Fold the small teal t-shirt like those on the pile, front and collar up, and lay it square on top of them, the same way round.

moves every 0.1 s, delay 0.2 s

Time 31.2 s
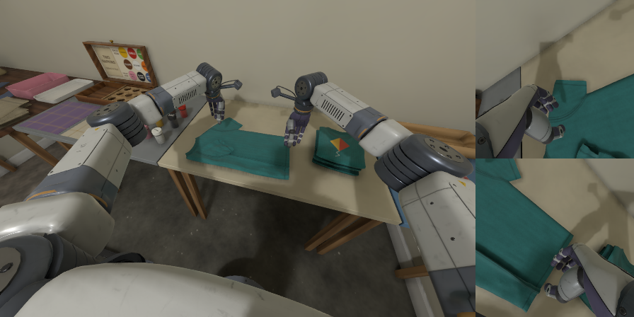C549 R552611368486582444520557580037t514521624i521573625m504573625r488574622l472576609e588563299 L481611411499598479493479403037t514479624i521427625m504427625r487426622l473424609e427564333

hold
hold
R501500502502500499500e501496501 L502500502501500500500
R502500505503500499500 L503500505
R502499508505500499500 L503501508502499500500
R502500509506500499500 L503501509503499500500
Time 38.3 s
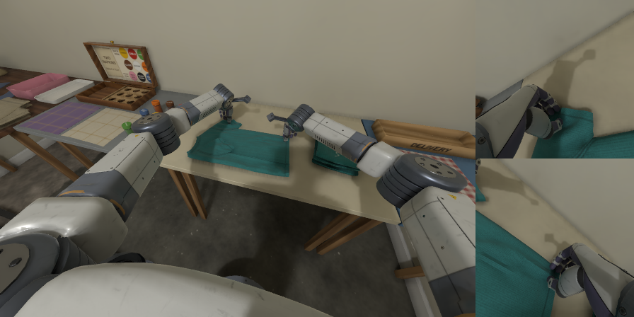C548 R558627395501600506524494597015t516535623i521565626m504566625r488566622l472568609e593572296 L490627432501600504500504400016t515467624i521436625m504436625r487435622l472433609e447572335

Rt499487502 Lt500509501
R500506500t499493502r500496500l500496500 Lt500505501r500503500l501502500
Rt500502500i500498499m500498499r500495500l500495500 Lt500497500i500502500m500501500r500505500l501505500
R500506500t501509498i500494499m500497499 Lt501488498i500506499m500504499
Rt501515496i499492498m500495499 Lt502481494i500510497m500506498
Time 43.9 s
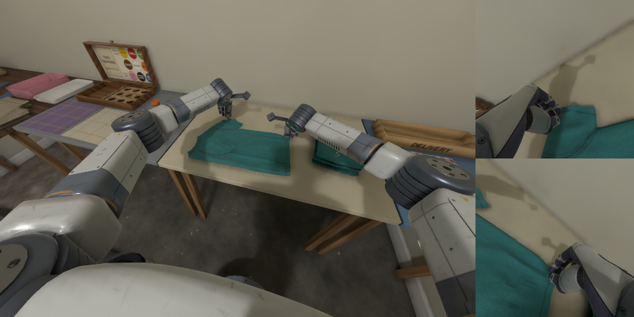C549 R558623393503599511524489596000t515544622i520556625m504558625r488552622l472553609e596572294 L490619428500600509496509400001t515460624i522444625m504444625r488443621l473443609e436570334

Lt500503501i499498500m500497500r500497500l500496500
L501501499499500500500t500506501i500494500m500493500r500493500l500493500
L500502499t500502500i500498500m500497500r500498500l500497500
L501502499499501500500t500505500i500494500m500494500r500494500l500494500
Lt500501500i500499500m500499500r500499500l500498500
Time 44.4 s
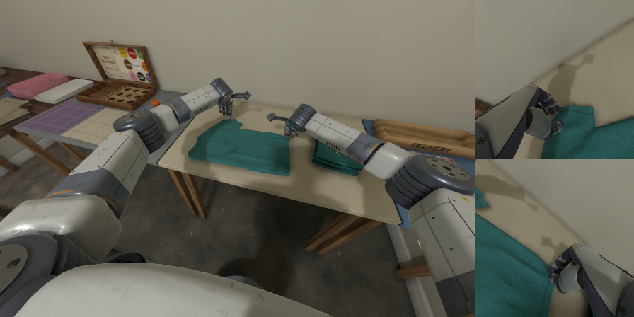C549 R558623393503599511524489596000t515544622i520556625m504558625r488552622l472553609e596572294 L490619428500600508495508400019t515470624i521437626m504437625r488436621l472434609e437570334

L501501500499501500500t500506500i500494500m500494500r500494500l500494500
L500502500t500502500i500499500m500498500r500499500l500499500
L501502499t500507500i500494500m500494500r500494500l500494500
L501502499499501500500t501502500i500498500m500499500r500498500l500499500
L501502499t501505500i500495500m500495500r500495500l500495500
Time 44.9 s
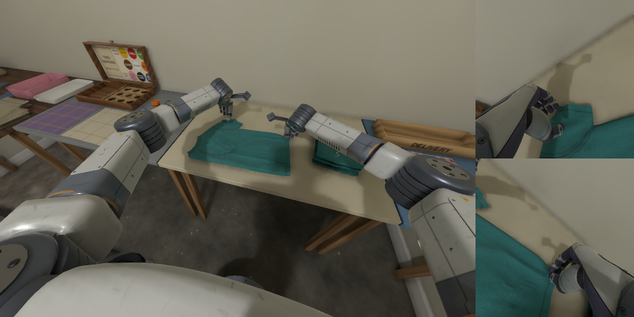C549 R558623393503599511524489596000t515544622i520556625m504558625r488552622l472553609e596572294 L491620428500600506494506400031t514476624i521430626m504430625r488430622l472427609e438570334

L501502500m500497500
L501504499499500500500t500503500
L500505499
L500507499499500500500
L501508500499500500500
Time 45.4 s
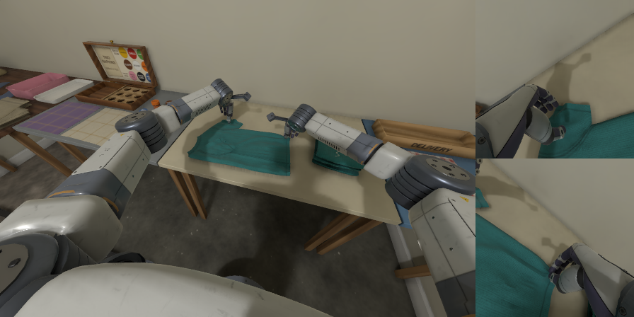C549 R558623393503599511524489596000t515544622i520556625m504558625r488552622l472553609e596572294 L491621427500600505493505400041t515481624i521425626m504425625r488424622l472422610e438571334

L501509500
L501509499499500500500
L500506499
hold
hold
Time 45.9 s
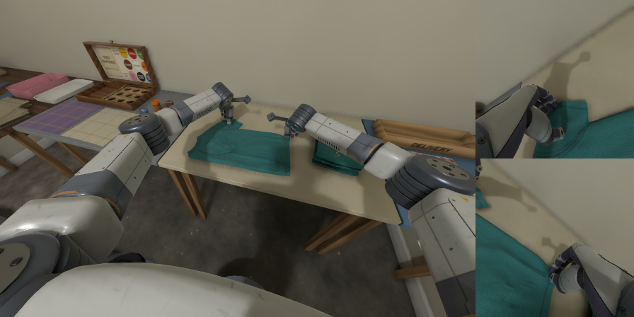C549 R558623393503599511524489596000t515544622i520556625m504558625r488552622l472553609e596572294 L491625427500600503493503400042t515482624i521425626m504425625r488424622l472422610e439572334

hold
L500501500
L500503500
L500504500
L500504500
L500503500
L500503500
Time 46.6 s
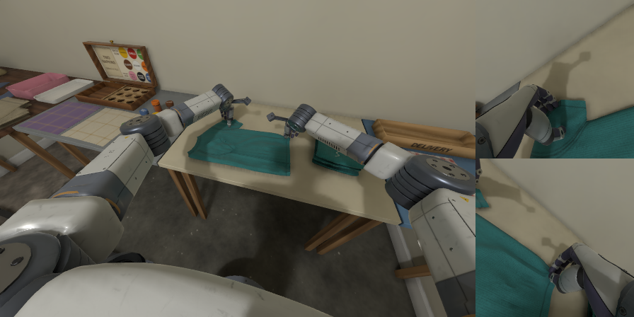C549 R558623393503599511524489596000t515544622i520556625m504558625r488552622l472553609e596572294 L491626427500600503493503400042t515482624i521425626m504425625r488424622l472422610e440573334

L499504500
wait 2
L500505501t500499500i500502500m500501500r500502500l500501500
L500505500t500496500i500503500r500506500l500506500
Lt500491499i500505499m500502500
L499504500500500500500t500490499r500504500l500505500
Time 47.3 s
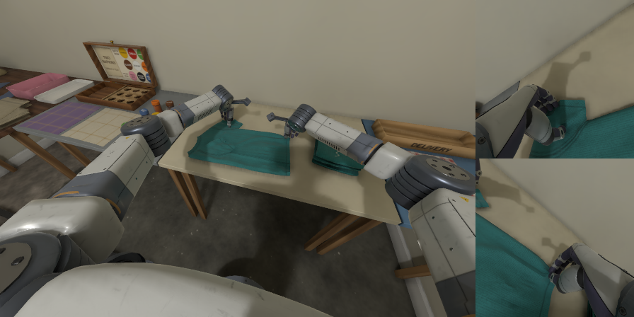C548 R558623394503599511524489596000t515544622i520556625m504558625r488552622l472553609e596572294 L491627427500600503493503400041t515482624i521425626m504425625r488424622l472422610e440573334

Li500503500m500502500r500503500l500503500
L500504500t501493499i500503500m500503500r500503500l500503500
L500504500i500503500r500503500
Lt500495499i500504499m500503499r500503500l501503500
L499504499t500497500
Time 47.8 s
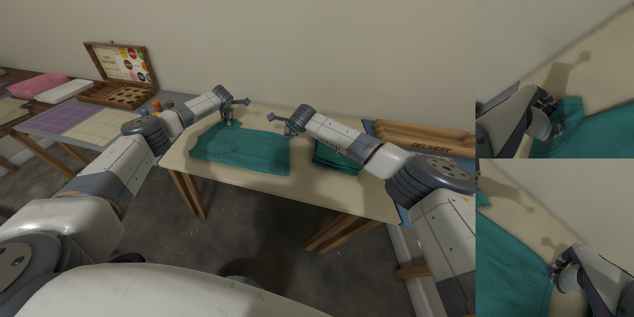C548 R558623394503599511524489596000t515544622i520556625m504558625r488552622l472553609e596572294 L491627427500600503493503400028t515473623i521430625m504428625r488432622l472430610e440574334

Lt500496500i500503500m500503500r500502500l500502500
L499505499
Lt501491498i500505499m500504500r500502500l500502500
L499505499t501491498i500506499m500504500r500503500l500503500
hold
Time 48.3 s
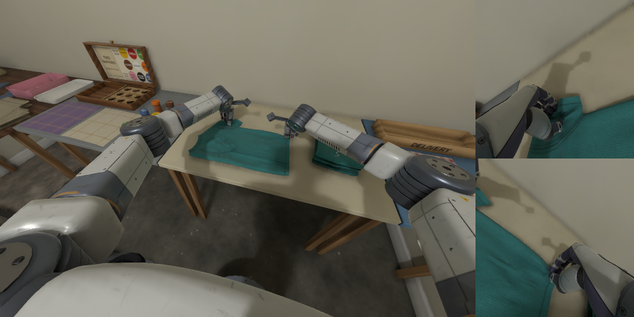C548 R558623394503599511524489596000t515544622i520556625m504558625r488552622l472553609e596572294 L491627426500600503493503400019t516468623i521435625m504432625r488435622l472433610e439574334

Li500503500m500503500r500503500l500503500
L499504499i500502500r500503500l500503500
L499504498i500502500m500502500
Lt500496499i500503499m500502500r500502500l500502500
L500505499i499504499m500502500
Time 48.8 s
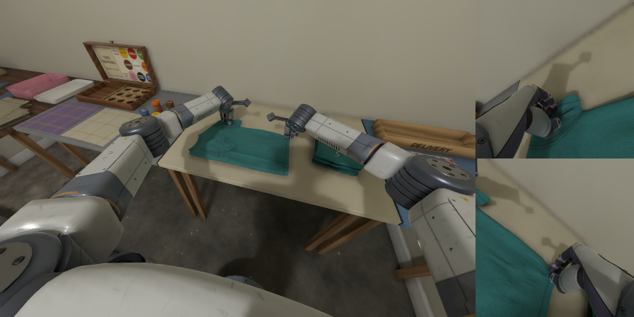C548 R558623394503599511524489596000t515544622i520556625m504558625r488552622l472553609e596572294 L491627426500600503493503400006t517460621i521440624m504437624r488439622l472437610e439574334

L500505499t500490496i499507498m500503499r500502500l500501500
Lt500490496m500503499l500501500
L499505498t502484493i500510497m500504499
Lt502483493i500511496m500504499r500501500l500501500
L499505498t503480491i499514495m501505499r500501500l500502500
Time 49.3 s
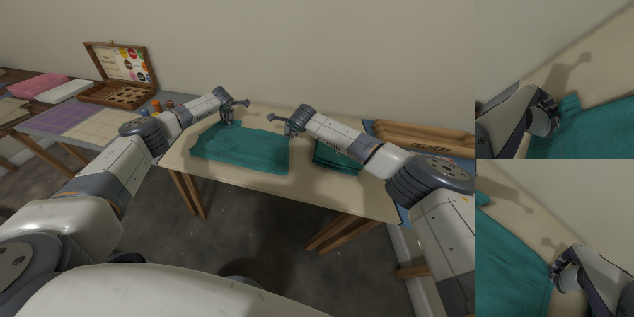C548 R558623394503599511524489596000t515544622i520556625m504558625r488552622l472553609e596572294 L491628426500600503493503400002t516458621i521441624m504441623r488442622l472440610e438574334

Lt503480490i499516494m501505498r500502500
Lt503479489i499517494m500506498r500502500l500502500
L499505498m500506498r500502500
Ll500501500
Lt503479489i499518493m500506498r500501500l500501500
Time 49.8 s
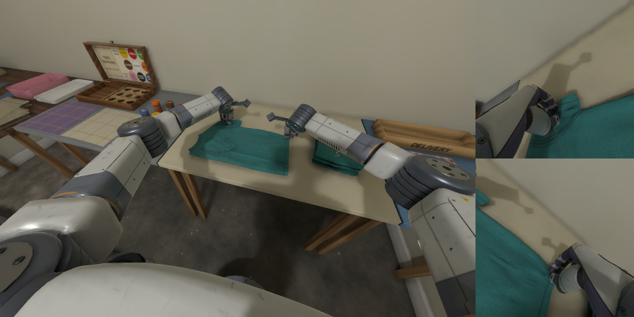C548 R558623394503599511524489596000t515544622i520556625m504558625r488552622l472553609e596572294 L491627425500600504493504400000t516455621i521440625m504442623r488444622l472442610e438574334

Lt503478489r500501500l500501500
Lm500507497
L499505499i499519493r500501500l501501500
Lm501507497r500501500
Lt504478488l500501500
Lt504477488i500520492m501507497r500501500l500501500
hold
Lr500501500
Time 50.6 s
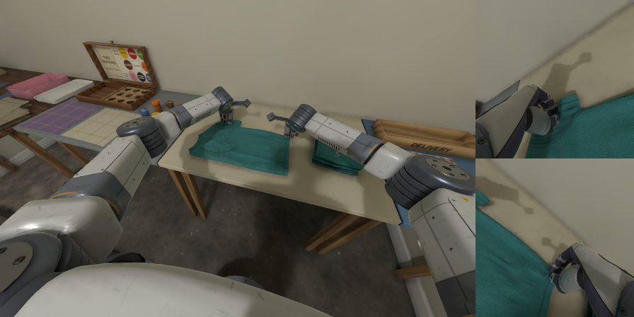C548 R558623394503599511524489596000t515544622i520556625m504558625r488552622l472553609e596572294 L491627425501600504493504400000t515455621i520440625m504443624r488446622l472444610e437574334

hold
Ll500501500
hold
L500505499
R500499500501500500500 L500502499
R500498500 L500499498500500500500
R500497499502500499500 L499496498501501500500
R499497498503500499500 L499492498
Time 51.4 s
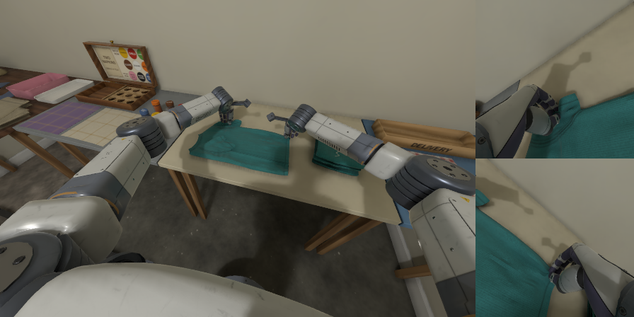C548 R558623393503599512524488596000t515544622i520556625m504558625r488552622l472553609e596572294 L491627424500600503493503400000t515455621i521441625m504443624r488447622l472446610e437574334

R499496497503500499500 L499489497502501500500
R500496497503500499500 L500488496503501500500
R500496497503500499500 L498488496503501500500
R499496496504500499500i500483492 L498488495503501500500
R499496495504500499500 L498487493504501500500
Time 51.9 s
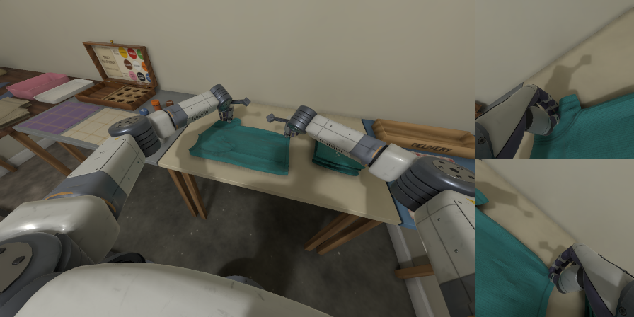C549 R558621392504598517524483596000t515544622i520556625m504558625r488552622l472553609e598572293 L491623423500600507492507401000t515455621i521441625m504443624r488447622l472446610e433573333

R499496495504500499500 L498487492505502500500
R499496495504500499500i501483493 L497487490505502499500
R498497495505500499500 L496488489505502499500
R498498495505500499500 L496489488505502499500
R498498495505499499500t504521489r500499500l500499500 L496490487506503499500
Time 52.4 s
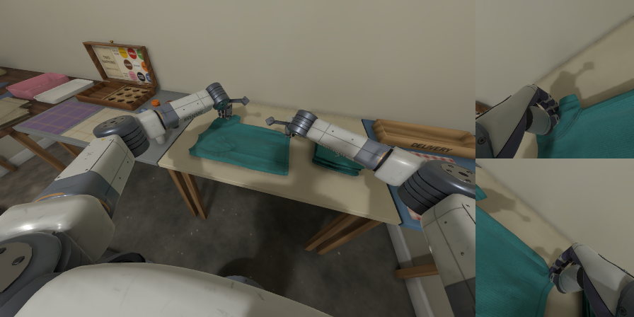C549 R557619390506597524523475594000t515548621i519555625m504555624r488552622l472553609e601572291 L490616419501599515489515402000t515455621i521441625m504443624r488447622l472446610e425572332

R499498495504500499500i500482493 L496492488506503499500
R499499495504500499500t500495504i502495500m500499502r500495500l500496500 L497494489505502499500
Rt501494504r500500499l501500500 L499497493
Rm500497501r500501500 L499499498501501500500
Rt501510496i499490496m500497498l500502500 L500500500
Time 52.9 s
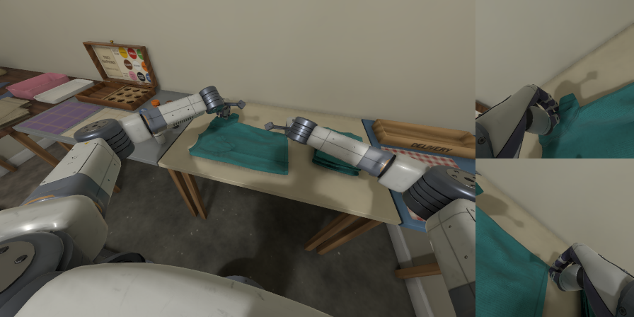C549 R557618388508595532523467592000t515546623i520556626m504553625r488549622l472551610e604574289 L488612414504597524486525404000t515455621i521441625m504443624r488447622l472446610e416573328

Rt502518492i498488495m500496497r500501500 Le500496501
Rt501509497i499493498m500499499
Rt501502500i500496499m500500501
Rt501501500
Ri500496499
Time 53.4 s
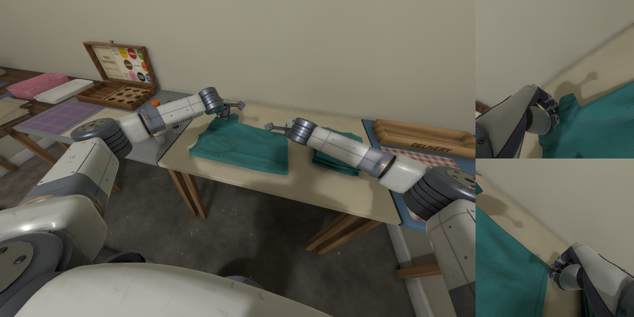C549 R557618388508594532523467592000t514545623i521554626m504552625r488551621l472553610e604574288 L488612413504597525485525404000t515455621i521441625m504443624r488447622l472446610e415572328

Rt501502499
hold
hold
hold
hold
hold
hold
hold
hold
Ri500497499
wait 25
Rt500502499
hold
hold
Rt500503499
R500500502499500500500t500502499i500498499r500501500l500501500
R499499504497500501500t500497500i500502500m500503500r500504500l500504500
R498499505496500501500t500491500i500509501m500507500r500508500l500507500
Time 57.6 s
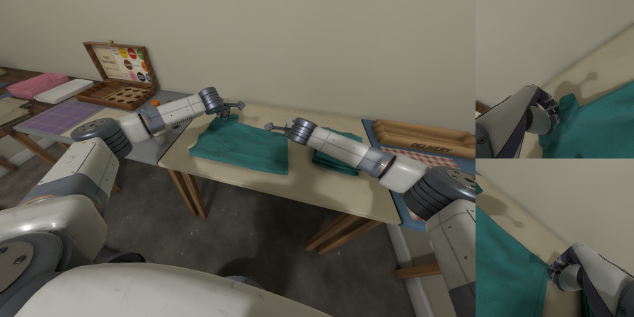C549 R557618388508595532523467592000t514543624i522552626m504551625r488551621l472553610e604574288 L488612413504597524485525404000t515455621i521441625m504443624r488447622l472446610e415572328

R498500505496499501500i500506500r500506500
R499501505496499501500t500491500i499508500m500508500r500508500l500506500
R500500505496500501500i499504499l500506500
R499500505496500501500t501494500i499505499m500506500r500506500l500507500
R498501505496500501500t501495500i500504499m500505500r500505500l500506500
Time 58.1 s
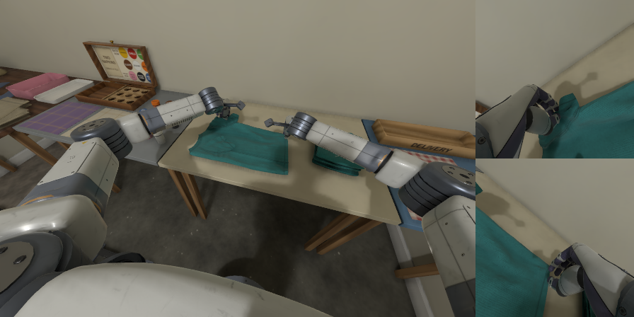C549 R556618390506596526522473594010t514534624i522560626m504559625r488559621l472560610e602573290 L488612413504597525485525404000t515455621i521441625m504443624r488447622l472446610e415572328

R499501504496499501500t501496501i500504500m500504500r500504500l500505500
R499501504496500501500t500495501i500505500m500505500r500505500l500505500
R500501504496500501500
R499501504496500501500t500495500i500505500m500505500r500505500l500505500
R499501504496500501500
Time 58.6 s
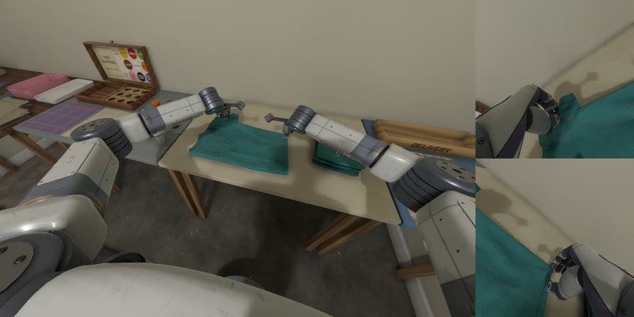C549 R556618392504598519523481595025t515527624i521567625m504567625r488567621l472570610e599571293 L488612413504597525485525404000t515455621i521441625m504443624r488447622l472446610e415572328

R499501504496499501500t500495500i500505500m500504500r500505500l500504500
R499501503496499501500m500503500l500503500
R500502503496500501500t500497500i500503500m500503500r500503500l500503500
R500502503497500500500
R499503503497500500500
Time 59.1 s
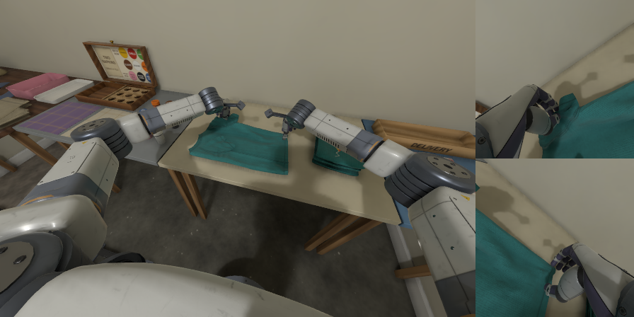C549 R555619394502599512522488597038t515520625i521574625m504573625r488574621l472576610e595570295 L488612413504597525485525404000t515455621i521441625m504443624r488447622l472446610e415572328

R499504503
R500505503498500501500
R500506502498500501500
R500507502497500501500
R499508502
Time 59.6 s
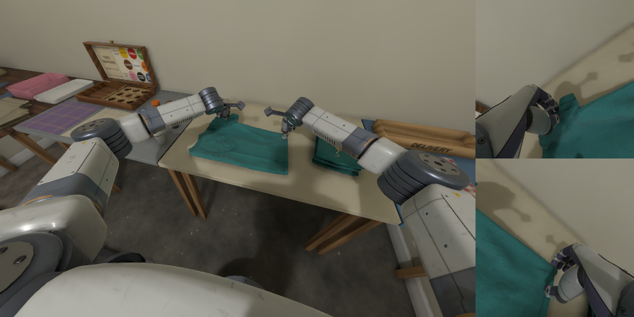C549 R555621395502600507522493597041t515519625i521575625m504575625r488576621l472578610e592571296 L488612413504597525485525404000t515455621i521441625m504443624r488447622l472446610e415572328

R500507502498500500500
R500505501
hold
hold
hold
